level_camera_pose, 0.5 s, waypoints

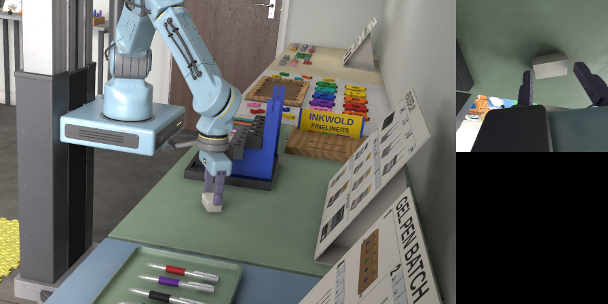R 1 459 1135, 0 100 0, 30 0 -95, 61. Base. Camera 494, 3 31 95, 100 -9 0
R500615534500600500530500405061 B500500500

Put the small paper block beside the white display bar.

R501617533500600499530499405051
